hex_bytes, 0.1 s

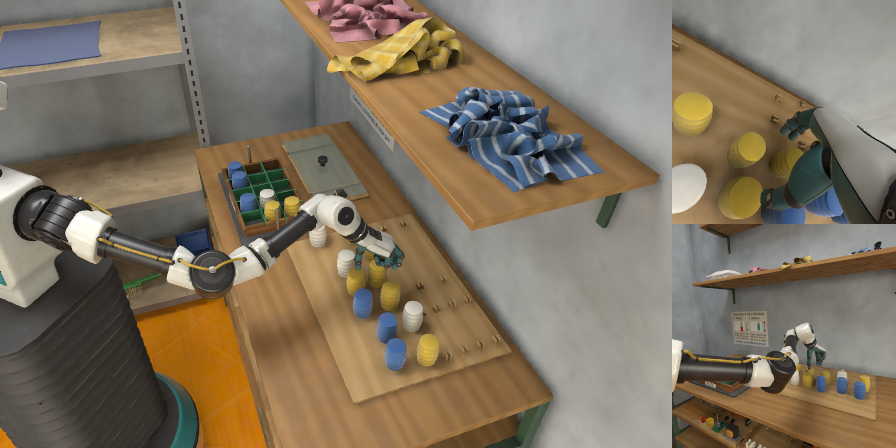R 106 999 1003, 0 100 1, 99 0 11, 76, tips 15 1 124, 23 92 125, 6 92 126, -10 40 66, -21 39 60. Base. Camera 1116, 0 65 76, 100 0 0

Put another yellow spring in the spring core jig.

77E85F8077FF7FD812330800800800800800800800800800800800800800800800800800800
